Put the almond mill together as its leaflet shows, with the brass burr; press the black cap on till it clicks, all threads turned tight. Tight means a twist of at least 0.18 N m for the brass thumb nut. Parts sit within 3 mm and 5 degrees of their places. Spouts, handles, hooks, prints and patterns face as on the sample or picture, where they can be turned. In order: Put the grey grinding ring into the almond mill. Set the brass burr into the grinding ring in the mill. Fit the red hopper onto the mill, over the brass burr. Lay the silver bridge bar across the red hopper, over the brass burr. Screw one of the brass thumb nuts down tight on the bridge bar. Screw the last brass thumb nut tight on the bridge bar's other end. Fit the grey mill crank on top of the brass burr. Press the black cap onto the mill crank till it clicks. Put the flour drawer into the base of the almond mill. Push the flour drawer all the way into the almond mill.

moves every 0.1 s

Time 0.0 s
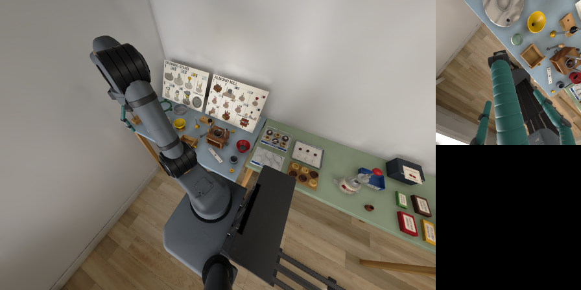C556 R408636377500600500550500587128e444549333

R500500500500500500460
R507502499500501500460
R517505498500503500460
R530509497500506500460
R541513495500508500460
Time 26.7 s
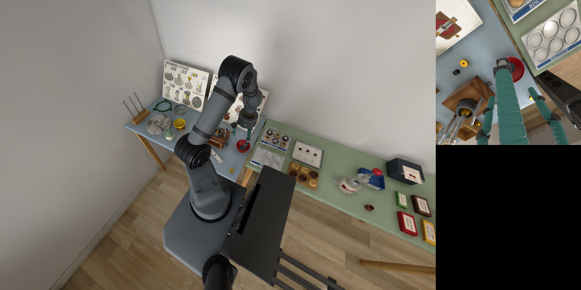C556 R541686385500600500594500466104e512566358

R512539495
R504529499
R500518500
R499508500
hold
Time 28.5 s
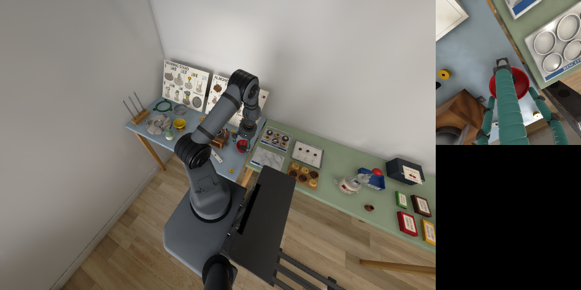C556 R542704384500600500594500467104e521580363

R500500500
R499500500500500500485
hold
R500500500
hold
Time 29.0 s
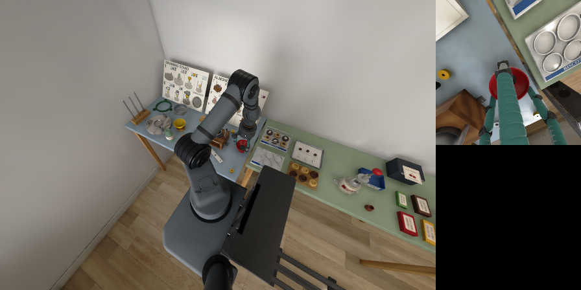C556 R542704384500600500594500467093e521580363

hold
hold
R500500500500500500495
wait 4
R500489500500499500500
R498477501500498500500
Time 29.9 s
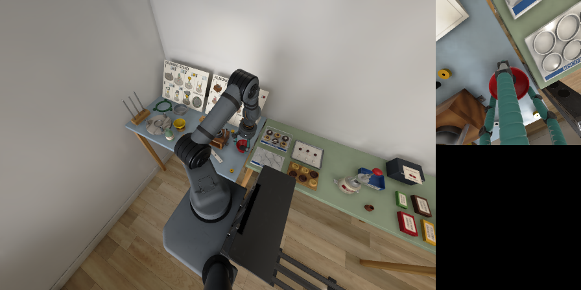C556 R542704384500600500594500467092e520578363

R493465503500497500500
R487457505500495500500
R482454508499494500500
R478455510499493500500
R474457512499492501500
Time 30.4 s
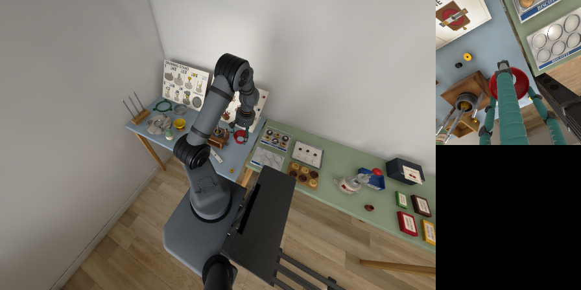C556 R535680388501600500597499476092e508563357

R471459512500492501500
R470461513500493500500
R468463514500493500500
R465465516500492500500
R464468517500492501500
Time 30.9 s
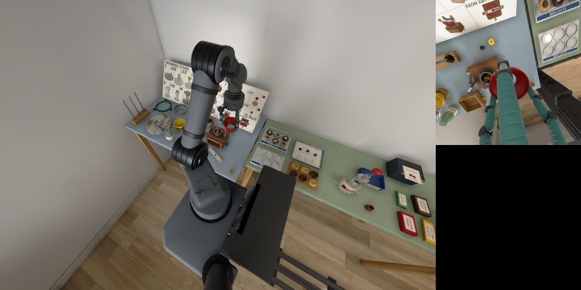C556 R517658395501600501600499491092e492554351

R463473517499494501500
R464479516500495500500
R470494513500495500500
R479510509
R490528505
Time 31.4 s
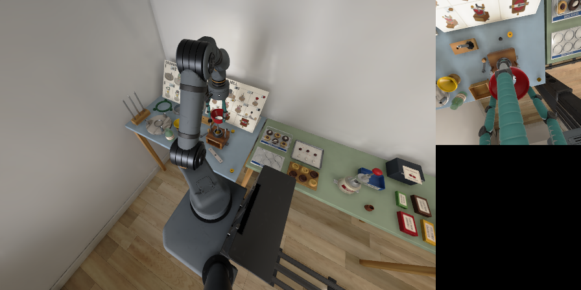C556 R501652403501600500600499500092e484553353

R498541502
R501546500
R501543499501499500500
R501532499
R500521499
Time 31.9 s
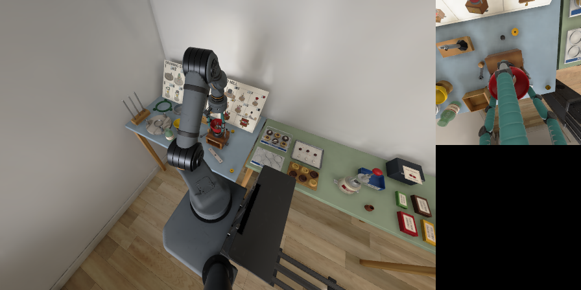C556 R500674403500600500600500501092e485562362

R500510500
hold
hold
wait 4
R500501499
R501503499
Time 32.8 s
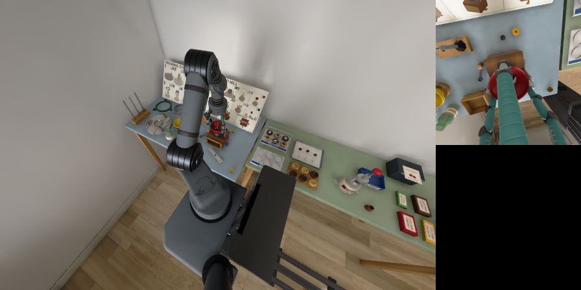C556 R500677403500600500600500501092e485563363

R501505499
R500505500
R500505500
R500505500
R500505500
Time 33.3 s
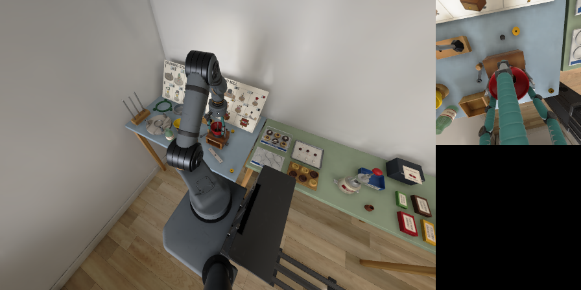C556 R500680403500600500600500501092e486564364

R500505500
R500505499
R500505499
R500504500
hold
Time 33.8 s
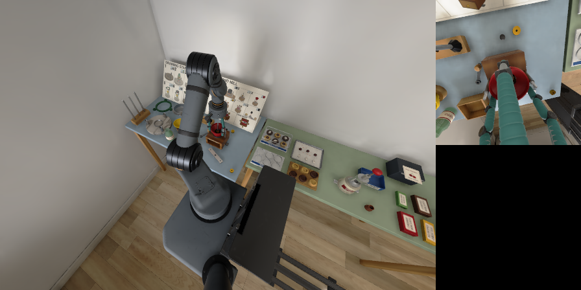C556 R500682403500600500600500501092e486566365

R500500500
hold
hold
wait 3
R500500500500500500510
hold
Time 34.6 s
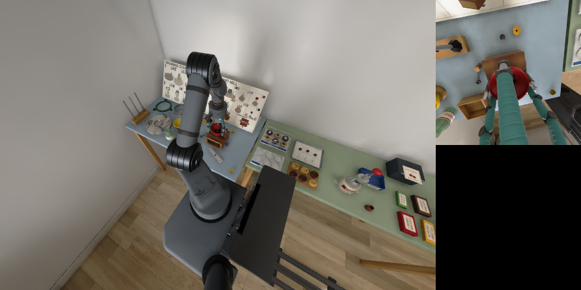C556 R500682403500600500600500501094e486566365

hold
hold
R500497500
R500488500
R500476500
